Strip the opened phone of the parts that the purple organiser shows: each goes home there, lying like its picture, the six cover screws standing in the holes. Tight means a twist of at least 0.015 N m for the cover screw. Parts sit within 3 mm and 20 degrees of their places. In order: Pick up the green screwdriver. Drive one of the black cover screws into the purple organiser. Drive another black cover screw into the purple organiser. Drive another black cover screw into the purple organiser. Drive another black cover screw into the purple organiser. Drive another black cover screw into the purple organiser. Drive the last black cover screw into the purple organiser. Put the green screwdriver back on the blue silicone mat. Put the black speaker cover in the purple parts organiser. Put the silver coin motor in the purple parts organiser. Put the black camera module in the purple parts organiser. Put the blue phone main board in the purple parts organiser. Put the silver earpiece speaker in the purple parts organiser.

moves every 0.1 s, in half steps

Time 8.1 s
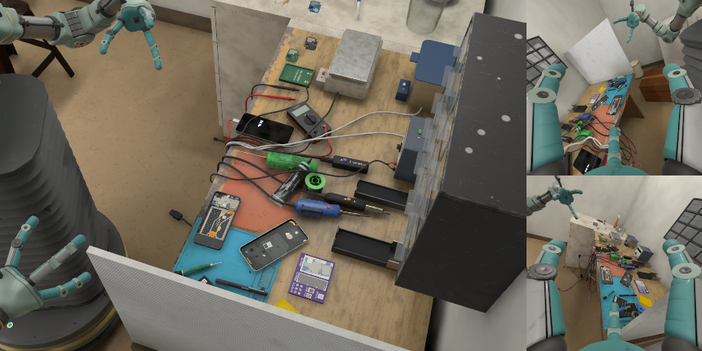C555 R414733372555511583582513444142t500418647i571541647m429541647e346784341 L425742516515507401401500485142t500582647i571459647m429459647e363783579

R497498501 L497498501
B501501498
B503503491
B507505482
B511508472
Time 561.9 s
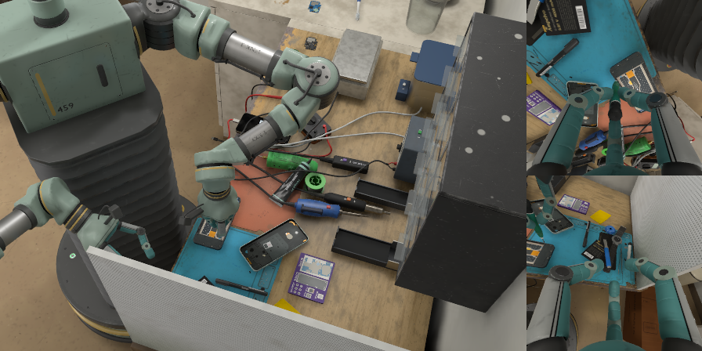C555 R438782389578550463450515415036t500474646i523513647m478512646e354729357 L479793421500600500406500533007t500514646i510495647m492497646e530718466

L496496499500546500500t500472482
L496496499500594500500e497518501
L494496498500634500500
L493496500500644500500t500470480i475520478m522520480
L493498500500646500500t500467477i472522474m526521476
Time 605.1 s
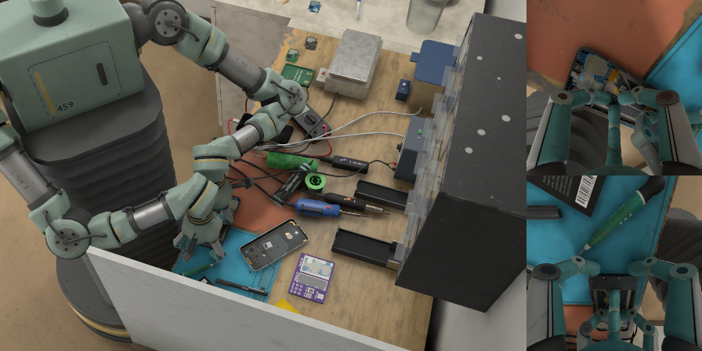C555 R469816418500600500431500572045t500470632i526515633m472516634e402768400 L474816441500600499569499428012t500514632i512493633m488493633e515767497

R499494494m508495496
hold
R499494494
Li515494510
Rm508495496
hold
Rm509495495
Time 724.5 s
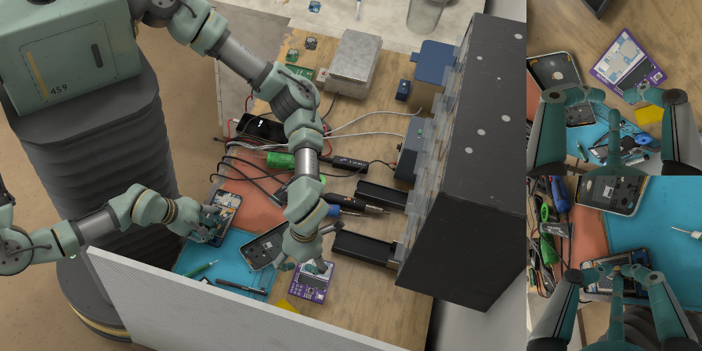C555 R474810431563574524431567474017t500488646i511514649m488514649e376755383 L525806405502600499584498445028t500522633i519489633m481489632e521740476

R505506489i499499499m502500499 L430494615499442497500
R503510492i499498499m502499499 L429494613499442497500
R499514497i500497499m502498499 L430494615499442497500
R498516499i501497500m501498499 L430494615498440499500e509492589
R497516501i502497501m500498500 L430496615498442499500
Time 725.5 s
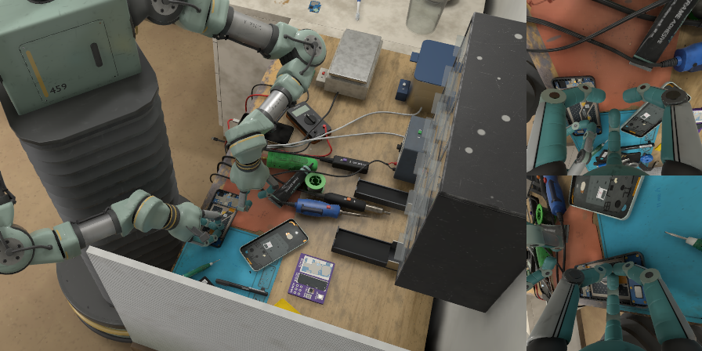C555 R475813429563574524431567474003t500488646i509501645m492502645e377755383 L496805449506600499598494516028t500522633i519489633m481489632e525738510

Ri505507503m495507503 L416516527
Rm495507504 L427516517
Ri506508504m494508504 L442518508
Ri506509504m494509504 L456518502
Ri506510504m493509504 L474514500
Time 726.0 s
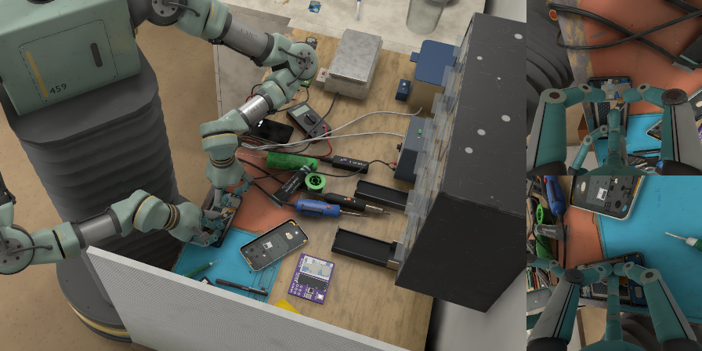C555 R475813429563574524431568474003t500488646i509502645m492503645e377755383 L482809452506600499598494518028t500522633i519489633m481489632e521745507

Ri507510504m493510505
Ri507511504m492510505 L496500499
Ri508511504m492510505
Ri508511505m491511506
Ri508511505
Ri509512505m490511506
hold
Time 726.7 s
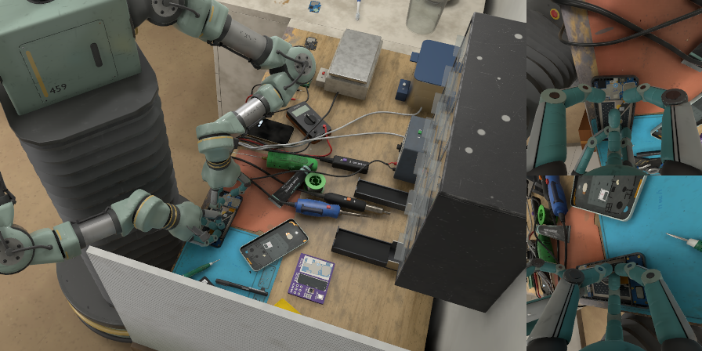C555 R475812429563573524432568474005t500488646i509505646m492505646e377755383 L480810452506600499598494517028t500522633i519489633m481489632e520747507

Ri509512505m489511506
hold
Rm488512505 L499500502t500502500i501499500m499499500
Ri510512505m488512505 L502506501498500499500
L503512502497500498500
Ri511513505m488512505 L503518502
L502518501
Rm488512506 L500516500
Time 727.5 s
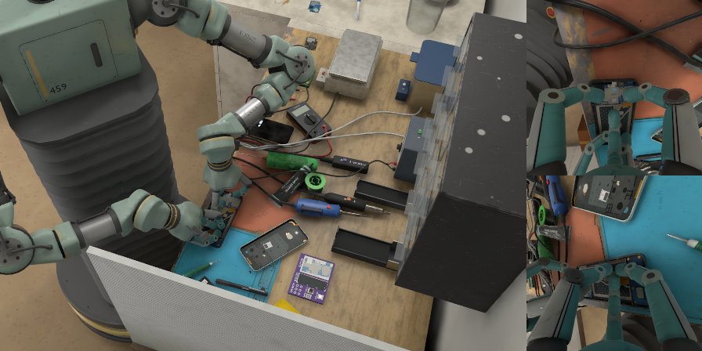C555 R475812429564573524432568474006t500488646i509505646m490506646e377755383 L481813452507600498598494518031t500524633i520488633m480488632e519747509

Rm488512506 L497512501
Ri512513505
Rm488512506
Rm488512506
Ri511512506
L500498500
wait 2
Ri512513505
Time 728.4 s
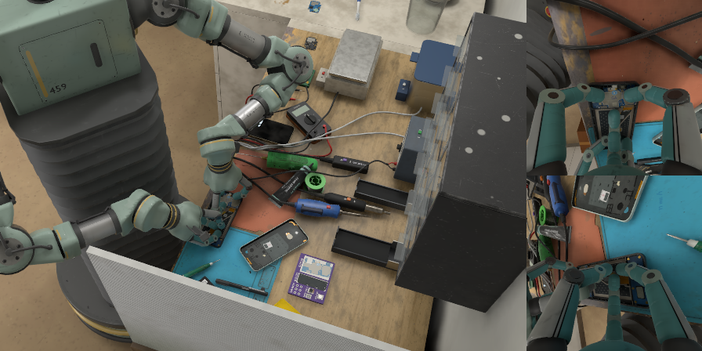C555 R475812429564573524432568474007t500488646i510506647m490506647e377755383 L481815452507600498598494517031t500524633i520488633m480488632e519748509

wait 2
L497500498
L497502498
L498504496
Ri513513505 L498504499
hold
L498504499i501500501
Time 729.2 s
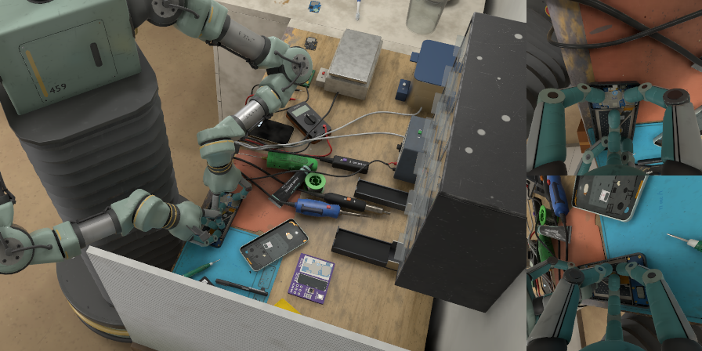C555 R475812429564573524432568474008t500488646i511506646m489506647e377755383 L480816452507600498598494518030t500524633i520489631m480489632e518749509

hold
hold
L500502500i501499502m499499501
hold
hold
Li501498503
Rm488513505
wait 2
Li502498503m499498501
Lt500495500i497501502m504502501
Li497501501
Li496502501m504502500
Lt500498499i497502499m504502498
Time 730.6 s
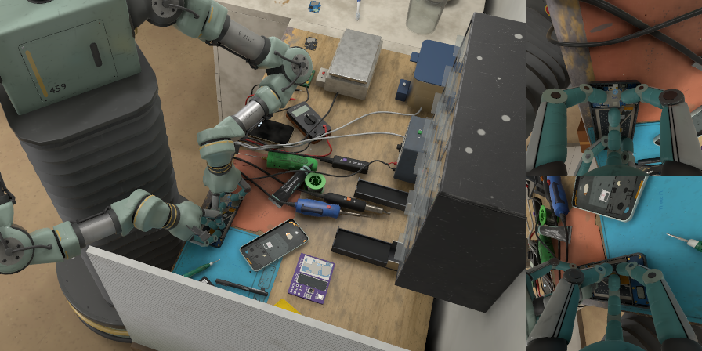C555 R475812429564573524432568474008t500488646i511506646m489506647e377755383 L480816452506600497598494518023t500519632i517490632m483490633e518749508

Ri511512506 Lt500495496i492504495m509505494
Lt500490493i486507490m515508489
Rm489512505 Lt500488493i485508490m515509489
Lt500504504i505497505m494497505
Lt500508506
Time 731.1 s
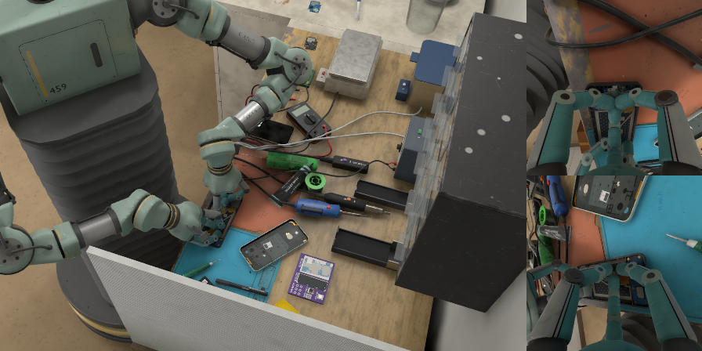C555 R475812429564573524432568474008t500488646i510506647m489506647e377755383 L480816452507600498598494518006t500513629i509495628m491495628e518749509

Rm490513505
hold
Ri512512505 Lt500502501i505497503m497498502
Rm491513505 Li505497503m497498502
Lm497498502
Li505497504m497498502
Li505497504m497498502
Rm491513505
L499500502t500505500i510494504m492495502
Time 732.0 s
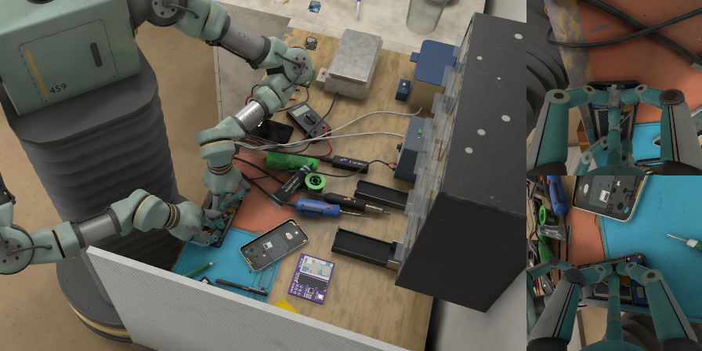C555 R475812429564573524432568474008t500488646i510506647m489506647e377755383 L480816452507600497598494518020t500519633i515491631m484491632e518749509

Rm492513505 L499498502i511493504m492495502
L496494502500504500500i512493504m492495502
L493490503500514500500t500501500i510494503
L491488503500532500500m501501499
Rm492513504 L487490501499556502500i503499501m503502499
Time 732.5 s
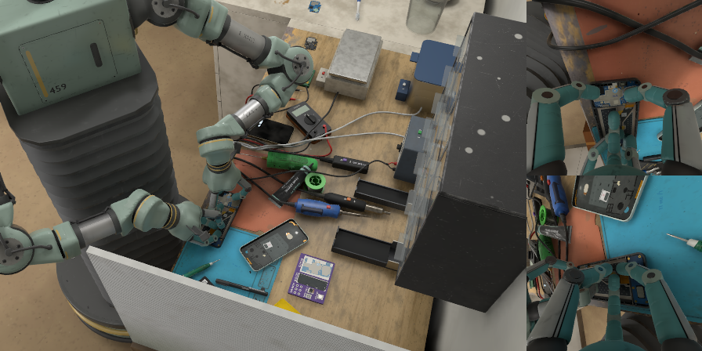C555 R475812429564573524432568474008t500488646i511506647m489506647e377755383 L480814452507600497600494507038t500524633i527484635m477486634e519748508

L486492500499578502500i496502499e502494504
L483496501499590502500i494504498
L481496500499594502500
L481498500499596504500
L481496500499596504500
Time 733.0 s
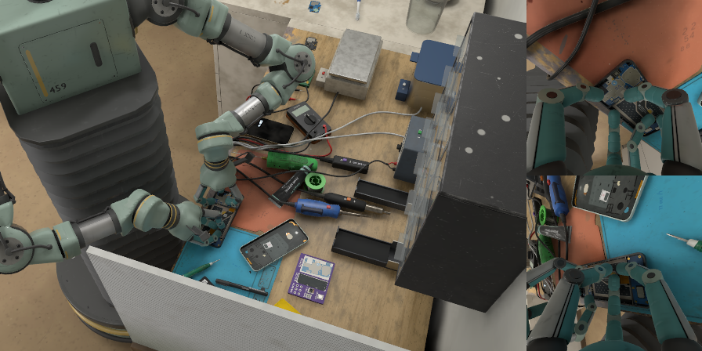C555 R475812429564573524432568474008t500488646i511506647m489506647e377755383 L476814452501600494583496445032t500524633i521488633m479488633e520746509

Ri511512504 L484496499499596504500
Rm493513504 L486498500499584502500
L490502501499556502500
L493506500
L497508501i499500500
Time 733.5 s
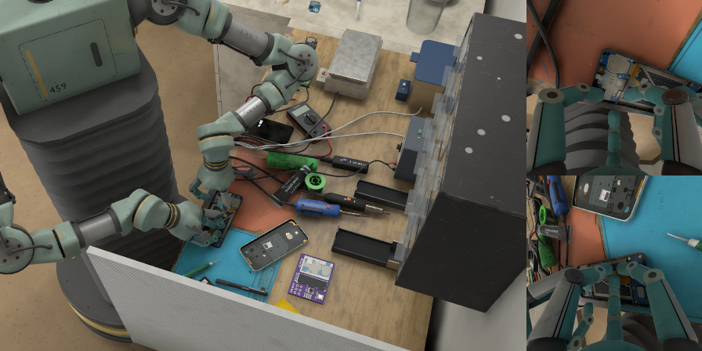C555 R475812429564573524432568474009t500488646i511506646m490506647e377755383 L474814452497600494551496414032t500524633i521488633m479488633e521744508

Ri510512505 L497508501
hold
L497504501
hold
Ri509512505
hold
L498500499
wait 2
Ri509511505 Li501500501
Rm493512504
Ri508511505
hold
L498500499503500499500
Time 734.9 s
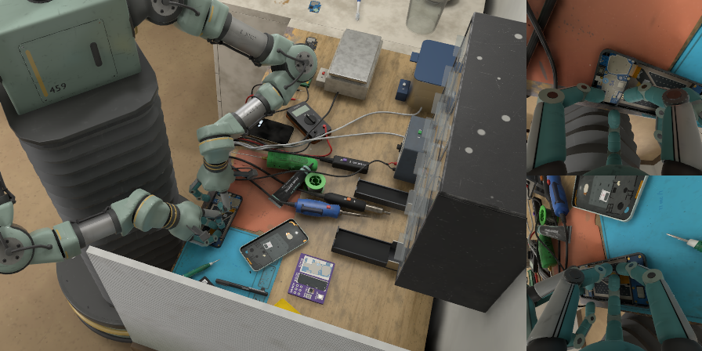C555 R475812429564573524432568474008t500488646i511506647m489506647e377755383 L474815452496600494550496414031t500523633i520488632m479488633e521745508

L498502499508500495500
L498504499513500492500
L497504498i500499502
L498502496i501499502
L498502496
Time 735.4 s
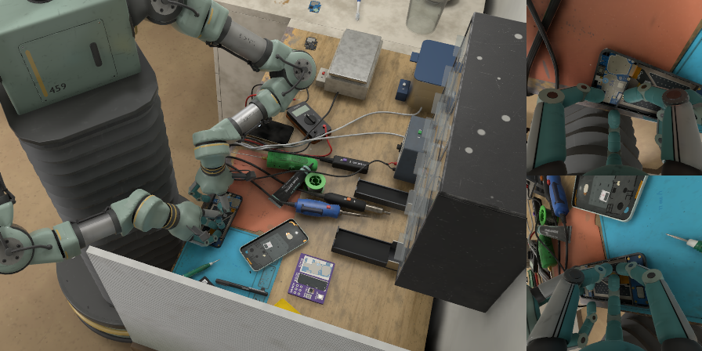C555 R475812429564573524432568474008t500488646i511506647m489506647e377755383 L474816452500600500550499414031t500523632i520488632m479488633e520746503

hold
Rm494512504 L497502498
L497502498
Li500500502
Lt500501501
Ri508512505
Rm495512504 L497502498
L496502495
hold
L494502494
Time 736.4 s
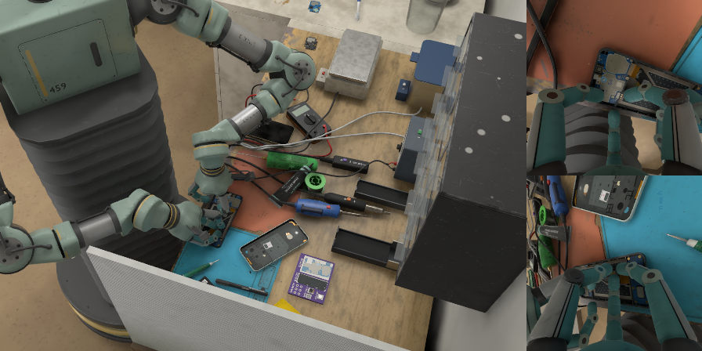C555 R475812429564573524432568474008t500488646i511506647m489506647e377755383 L473816451500600500550500414032t500524633i520487633m479488633e520747502

L496500495i500501502
Ri508512504 L494502494
Lt500500499
L496502495i498502501
hold
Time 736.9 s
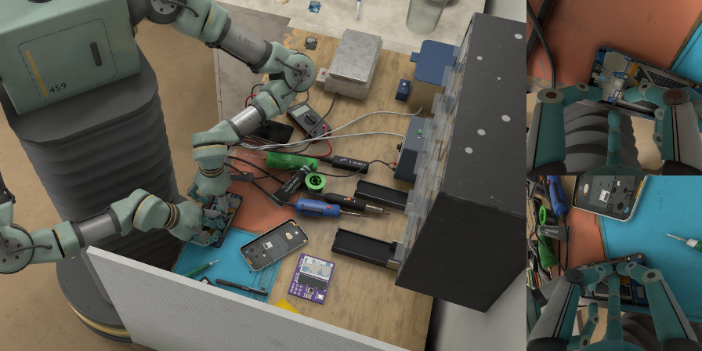C555 R475812429564573524432568474008t500488646i511506647m489506647e377755383 L473816451501600500550500414033t500524632i522487634m479488633e520747501

Li497503500
Rm495512503
Li496503499
Rm496512503
Ri507512504 Li495504499
L498500496
L496498495i495504499
hold
L497496493i494504498
Li494505497
L499496494i493505497
L498494496i493505496
Li492506496
Li492506495
Rm497512503 L498494496500500500500
Li492506494
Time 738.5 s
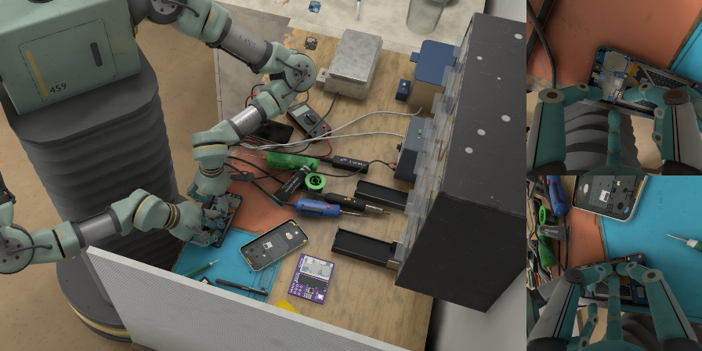C555 R475812429564573524432568474008t500488646i511506647m489506647e377755383 L473815451500600500550500414033t500524632i522487635m479488633e520747501

hold
Li492506494
Li501499501
Li505496503
Ri506511504
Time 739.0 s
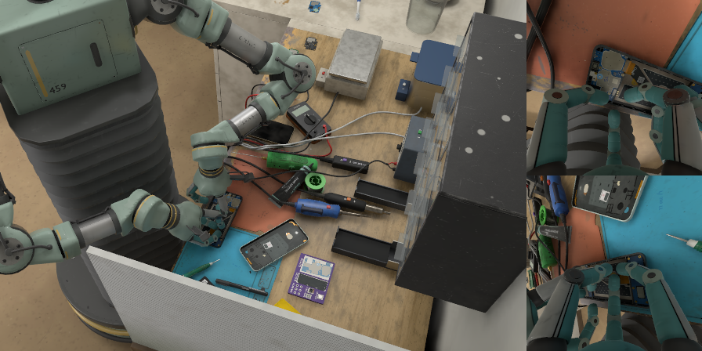C555 R475812429564573524432568474009t500488646i511506647m489506647e377755383 L473815450500600500550500414028t500524632i517491631m479488633e520747501

hold
Rm498512503
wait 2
L501498503
L503498507
L503498509
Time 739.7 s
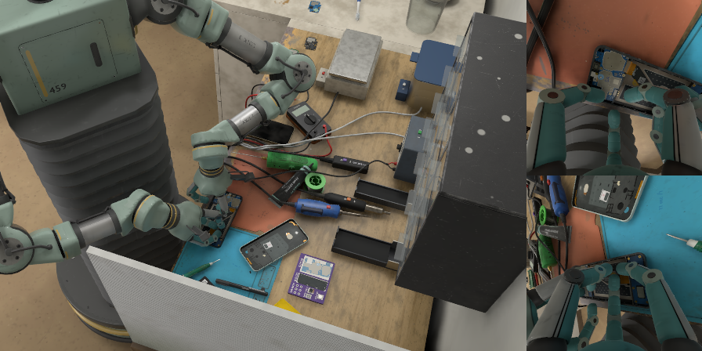C555 R475812429564573524432568474008t500488646i511506647m489506647e377755383 L473815451500600500550500414031t500524632i520489632m479488633e520747501

L503500509
L503502507
L502506504
L501506503
L497506501
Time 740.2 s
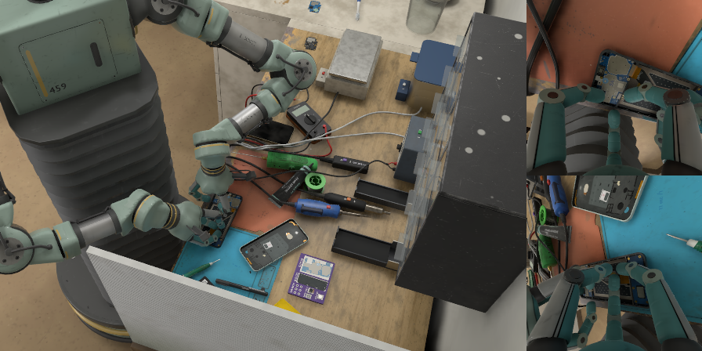C555 R475812429564573524432568474008t500488646i511506647m489506647e377755383 L474816452500600500550500414031t500524632i520489632m479488633e520746503

L497502498
L495502497t500500501i501500501
L494502494
Rm499512503 L493502493
Ri505511503 L493502493
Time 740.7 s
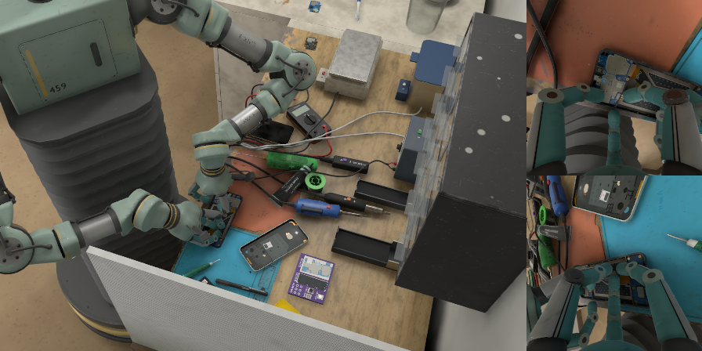C555 R475812429564573524432568474008t500488646i511506647m489506647e377755383 L474816451500600500550500414031t500523633i521488632m479488633e520747502

L493502493i500500502
L494502491
L494502491i498500502
L494502491i497500502
Li496501502
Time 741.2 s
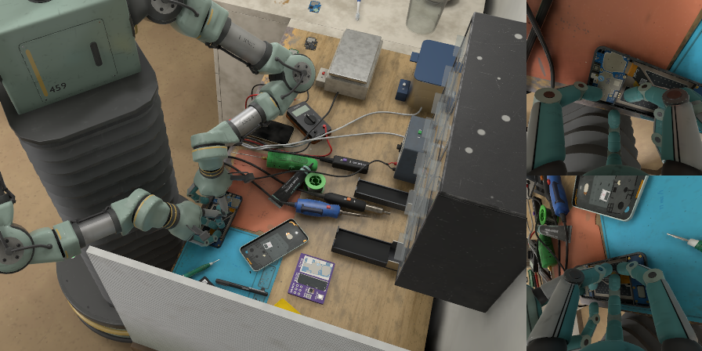C555 R475812429564573524432568474009t500488646i512506647m490506647e377755383 L473816450501600501550500414034t500524633i524487633m479488633e520747501

Ri503511503 Li495502501
Ri503511504m497511503 L494504494i494502501
Li493503500
Li492503500
Ri503511503 Li491504500
hold
L494502494i490505499
Ri503511503
L493502493i489505498
L493500493
Rm498511502 Li488506497
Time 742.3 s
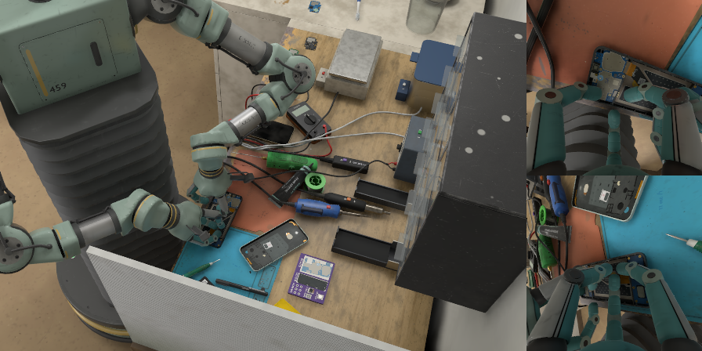C555 R475812429564573524432568474008t500488646i511506647m490506647e377755383 L473815450501600501550500414034t500524633i524486635m479488633e520747500

L493498493i487506496
Li487507495
Ri503511503 L495498497i493504497
Ri503511503 L497496501i504499501
Li507497502
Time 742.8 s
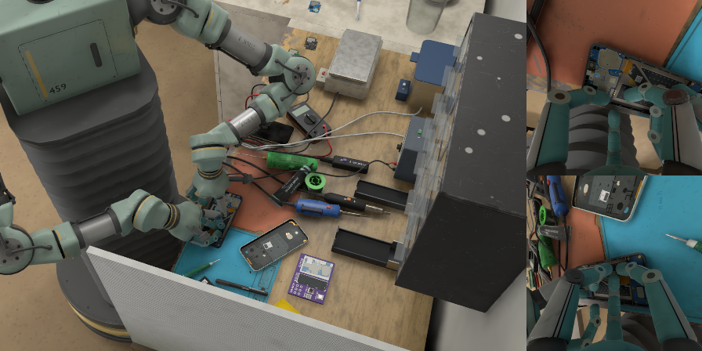C555 R475812429564573524432568474008t500488646i510506647m489506647e377755383 L472815449500600500550500414027t500524633i515491632m479488633e520747500

L499496502i507497502
hold
Li502499500
hold
hold
Rm499511503
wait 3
Rm499511502
hold
Ri503511502 L501496506
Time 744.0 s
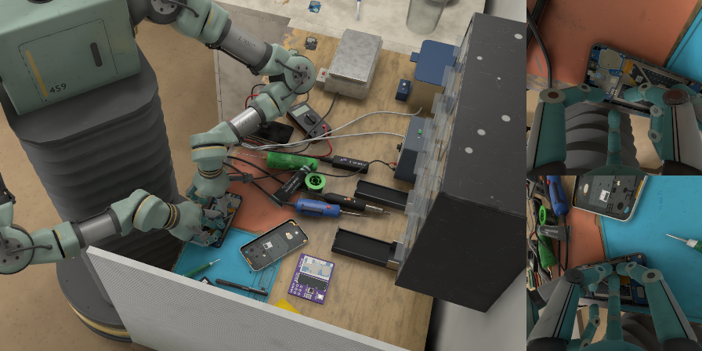C555 R475812429564573524432568474008t500488646i510506647m489506647e377755383 L472815449500600500550500414031t500524633i520489633m479488633e520747500

L503496509
L506498513
L506500513
Rm499511503 L503502509
Ri502511503 L501504506
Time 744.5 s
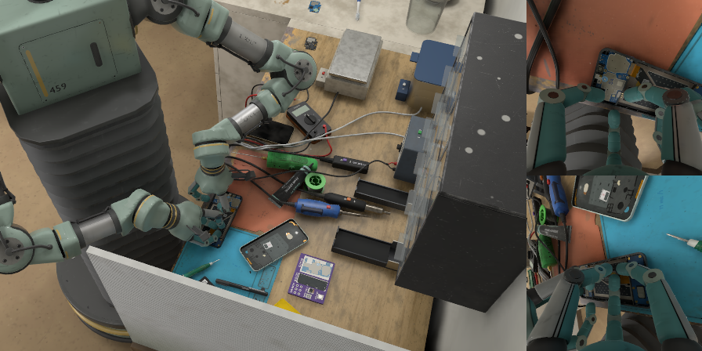C555 R475812429564573524432568474008t500488646i511506646m490506646e377755383 L474815452500600500550500414031t500524633i520489633m479488633e521746502

hold
L498502499
hold
L498500496
L496498495
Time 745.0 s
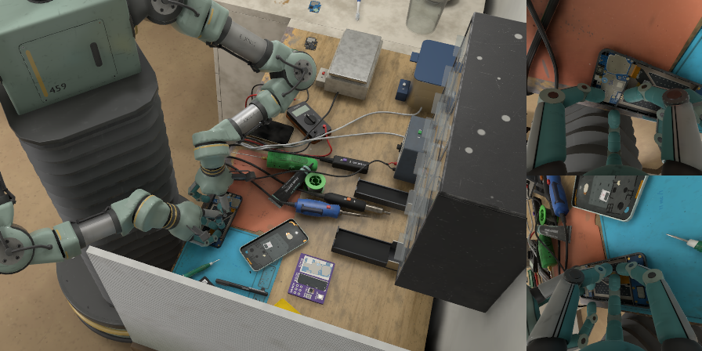C555 R475812429564573524432568474008t500488646i511506646m490506646e377755383 L474816452500600500550500414031t500523633i520489632m479488633e520746502

hold
L495498497
Rm497511503 L497498498
L495498497
hold
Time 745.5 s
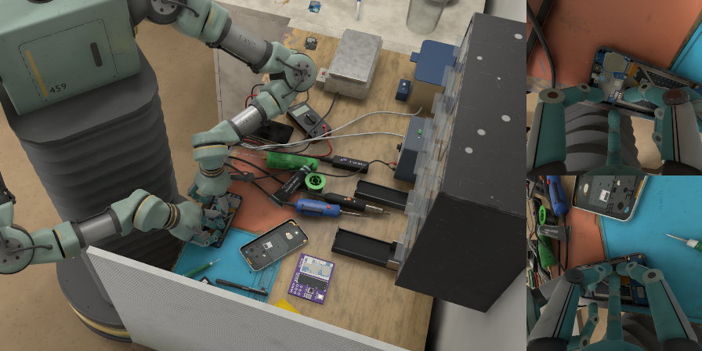C555 R475812429564573524432568474008t500488646i511506646m490506646e377755383 L473816451500600500550500414031t500524633i520488632m479488633e520747501

L497498498
hold
hold
L500494500t500506500i506497500m495497500
Ri502512504 L501492498500496500500
Rm496511504 L503490495500480500500i505497500e499504502
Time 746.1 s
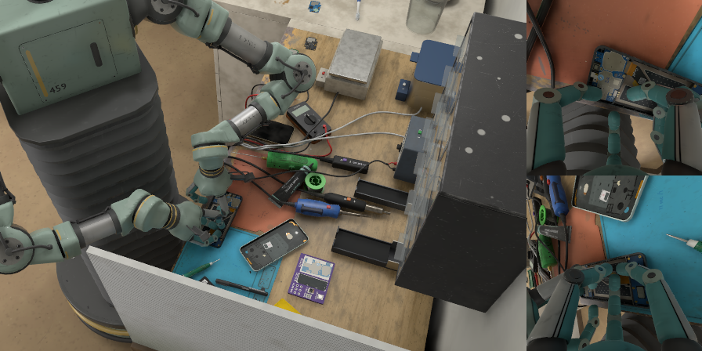C555 R475812429564573524432568474008t500488646i510506647m490506646e377755383 L473815450500600500551500414041t500529633i525486633m476486633e520747501

L505494492500466500500
L503498495500468500500
L503500499500480500500t500501500
Ri503512503 L501502503
L501502503
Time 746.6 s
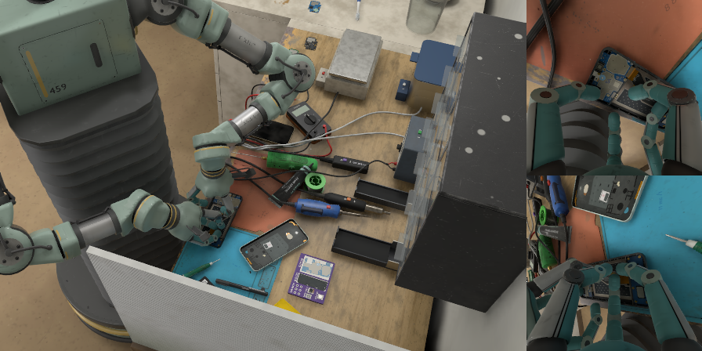C555 R475812429564573524432568474007t500488646i510506647m490506647e377755383 L474815450500600500565500424044t500530633i526485633m474485633e520748502

L499504502
Rm496511503
L498504499
Ri504512503
Ri504512502
L498502496
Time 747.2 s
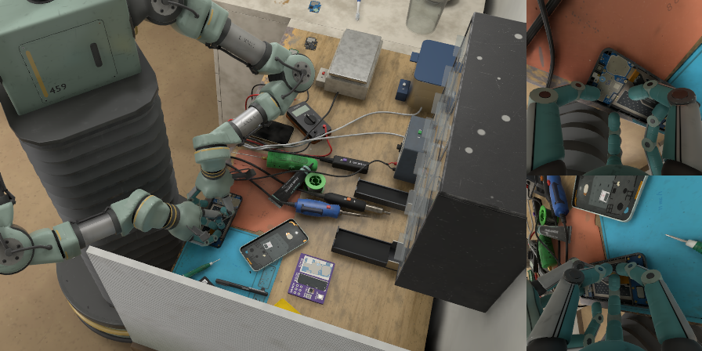C555 R475812429564573524432568474008t500488646i510506647m490506647e377755383 L474816450500600500565500424044t500530633i526485632m474485633e520748502

hold
Rm496511503 Li500500501
hold
Rm495511503 Li500500502
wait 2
L497500498
hold
Ri504511504m495511504 L496500495
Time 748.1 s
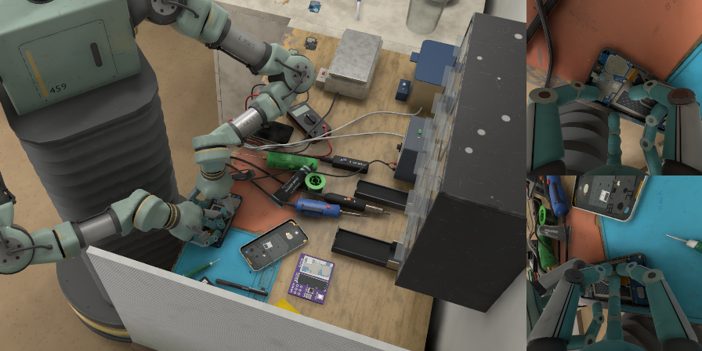C555 R475812429564573524432568474008t500488646i510506646m490506646e377755383 L474816449500600500565500424044t500530633i526485632m474485633e519748501

Li499500503
L496502495
L496502495i499500502
L495502492
hold
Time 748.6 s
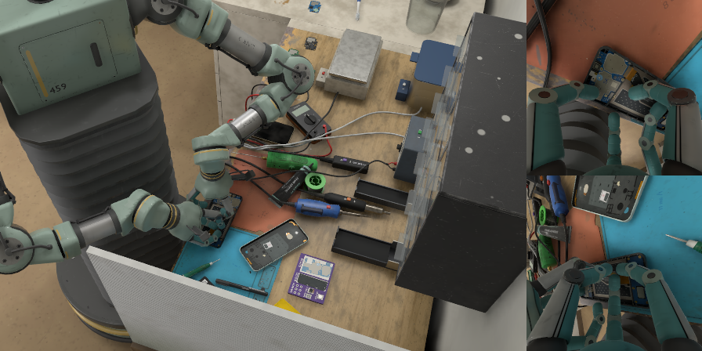C555 R475812429564573524432568474008t500488646i510506646m490506646e377755383 L474816448500600501565500424045t500530633i528484633m474485633e519748500

hold
Li497502501
Ri505511504 Li496502501
hold
Rm495510504 Li495502501
Li495503501
L496502495
Li494503500
L495500492
hold
L496498495i493504499
L496498495
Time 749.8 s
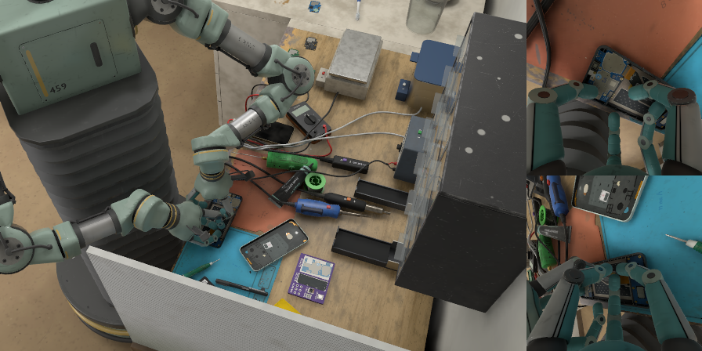C555 R475812429564573524432568474008t500488646i510506647m490506647e377755383 L474815448500600501565501424046t500530633i528483634m474485633e519748499

Rm494510504 Li492505498
Li491505498
Ri506511503 Li498501499
Li503498500
Rm494511504 Li505497500
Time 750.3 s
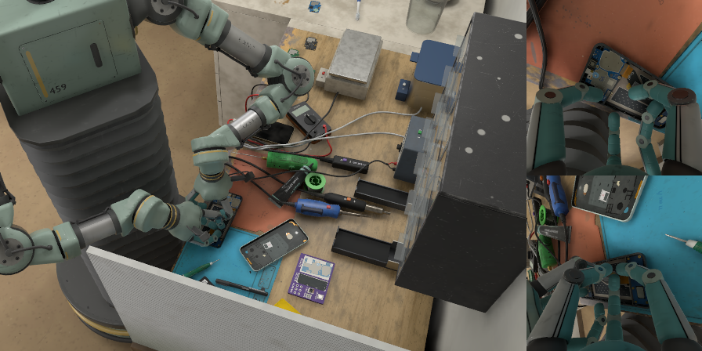C555 R475812429564573524432568474007t500488646i510506646m490506646e377755383 L473815447500600500565500424042t500530633i523487632m474485633e519748499

Ri506512504
hold
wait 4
L497490501
L499484502500494500500
L502478508500462500500
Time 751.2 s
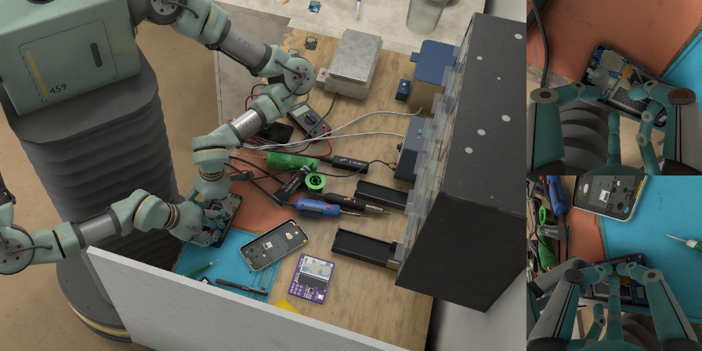C555 R475812429564573524432568474008t500488646i510506646m490506646e377755383 L473814447500600500565500424044t500530633i526485632m474485633e519748499

Ri506512504 L505480515501426498500
Rm493511504 L505480522501396498500
L506482523501386496500
L508482524499382497500
L506482523499382497500
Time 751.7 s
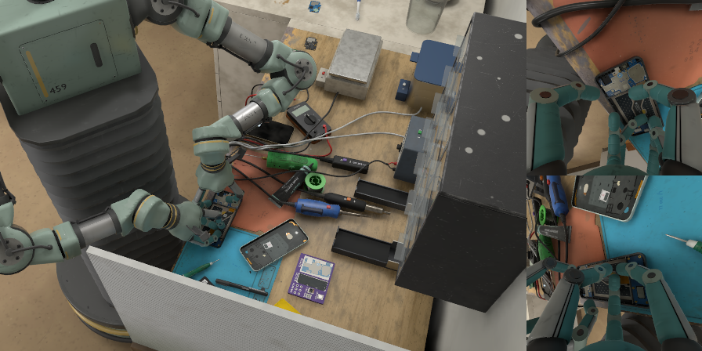C555 R475812429564573524432568474008t500488646i510506646m490506646e377755383 L475810451501600500598499481044t500530633i526485632m474485633e521746503

L506482523501382498500
L506482523501384498500e501494520
L506484520501384498500e500496519
Ri507512505m492511505 L505486518501384498500
L502490511501382498500
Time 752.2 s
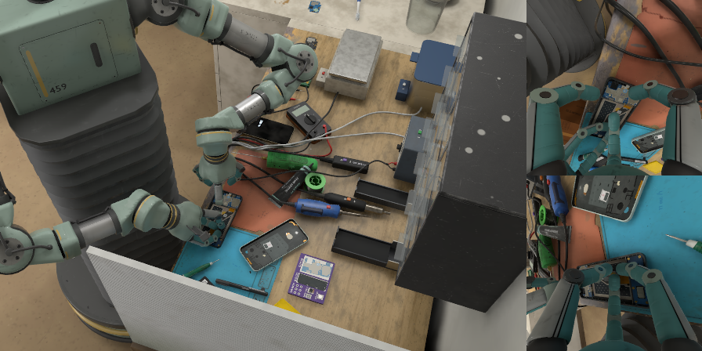C555 R475812429564573524432568474008t500488646i510506646m490506646e377755383 L476807456501600502579498562044t500530633i526485632m474485633e521745507

L501494506501388498500
L499498502501420498500
hold
hold
L498498499
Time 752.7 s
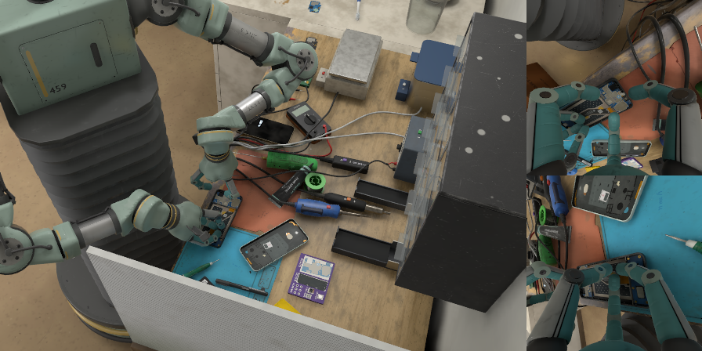C555 R475812429564573524432568474007t500488646i510506647m490506647e377755383 L477807457501600503537497593044t500530633i526485632m474485633e521745508

hold
Ri508512504 Lt500499500
Lt500494505i496502503m504502503
Lt500474508i496500515m505503514
Lt500456506i491501521m508506520
Rm492512504 Lt500446494i489502518m507505518
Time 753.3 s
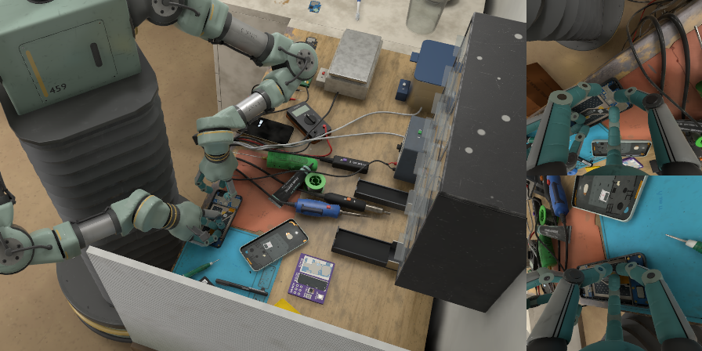C555 R475812429564573524432568474007t500488646i510506647m490506647e377755383 L477807457501600503537497593021t500499643i523484650m477487650e521745508

Lm508506509
hold
Li496502500m504503500
Lt500499499i497503496m504502496
Lt500507504i492507484m505502484
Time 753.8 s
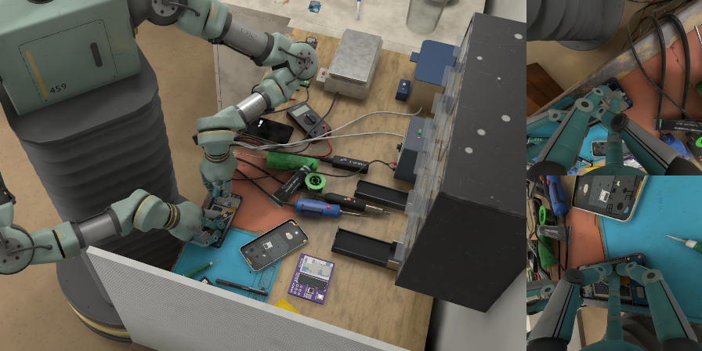C555 R475812429564573524432568474008t500488646i510506647m490506646e377755383 L477807457501600503537497593028t500469632i513488655m485492655e521745508

Ri509512504 Lt500521512i498505467m505502467
Lt500525513i506500460m497497459
Lt500523511i510496468m493495471
Lt500520510
Lt500511505i503497495m497497495
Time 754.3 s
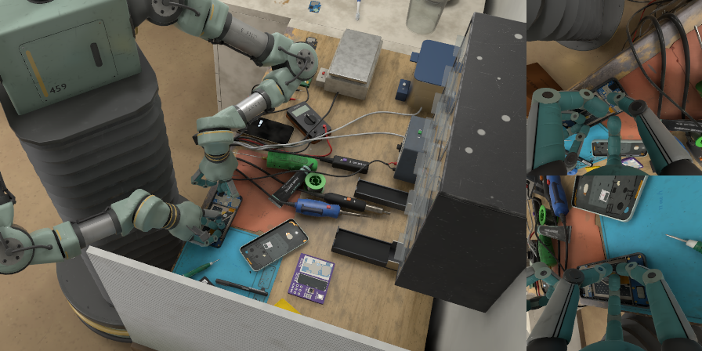C555 R475812429564573524432568474008t500488646i510506646m490506646e377755383 L477807457501600503537497593009t500497646i515491610m485491612e521745508

Rm491512505 Lt500504501i502499498m498499497
Lm499499496
Li500500498
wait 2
Ri509512505
hold
L497506501
L497516501
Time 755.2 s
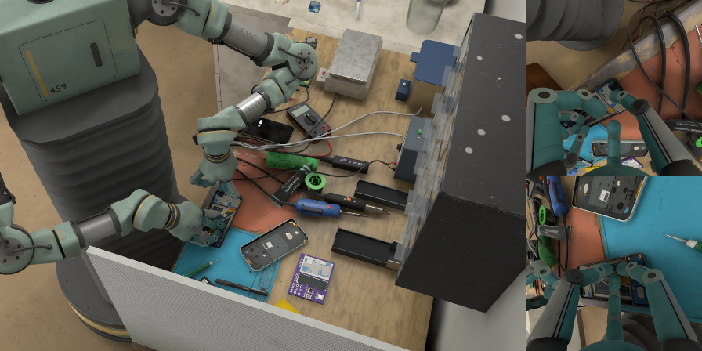C555 R475812429564573524432568474008t500488646i510506646m490506646e377755383 L477807457501600503537497593009t500500647i517490609m484490608e521745508

Rm490512505 L497524501
L499524502
L499520502
L500514500
L498510499
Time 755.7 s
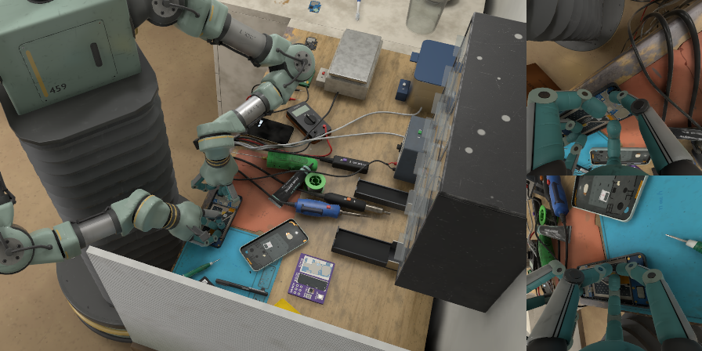C555 R475812429564573524432568474008t500488646i510506646m490506646e377755383 L477812457501600503537497593010t500500646i517490609m484490608e520747509

L498508499
hold
hold
L498506496
L496506495t500502501
L495506492
